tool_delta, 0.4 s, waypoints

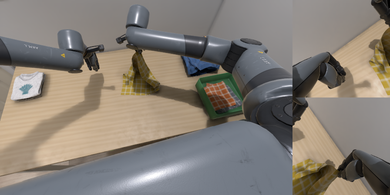R -37 494 520, 24 97 -8, -38 17 91, 0, tips 15 44 123, 24 51 125, 6 51 126, -13 47 121. L -249 522 436, 7 98 -17, 26 -18 -95, 0, tips 16 -39 122, 24 -51 125, 6 -51 124, -13 -52 121. Base. Camera 667, 0 89 46, 100 0 0

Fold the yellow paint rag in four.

R501506505500500500501t506528487i498482492m500488494r500500500 L499493505501500500500t500499500i500501500m500500500r500500500 B500500500
